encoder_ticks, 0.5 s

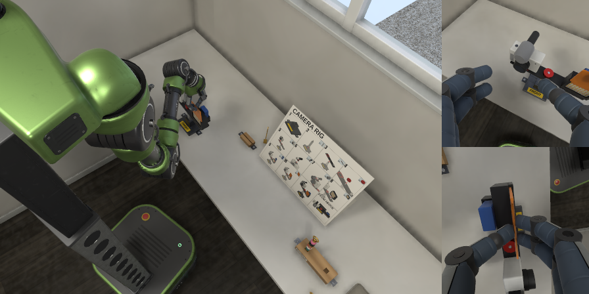R joints -32 11 96 -28 -83 -133, 510 -10 1049, -7 -1 -100, -95 31 6, 0, tips 0 -8 144, 12 7 146, -12 6 146. L joints 0 -35 137 42 -57 70, 418 175 1142, 76 10 -64, 14 -99 0, 53, tips 0 36 146, 12 -35 146, -12 -35 147. Torso joints 838. Base. Camera -109 -628 2124, 42 32 -85, 62 -79 0
1686,2168,3135,1726,1106,536,0,0,-8,144,12,7,146,-12,6,146,2048,1649,3608,2524,1404,2842,53,0,36,146,12,-35,146,-12,-35,147,838,0,0,2048

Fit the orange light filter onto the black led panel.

1693,2169,3074,1737,1149,555,0,0,5,137,12,-4,141,-12,-5,140,2049,1650,3608,2525,1403,2841,54,0,36,146,12,-35,146,-12,-35,147,837,0,0,2048
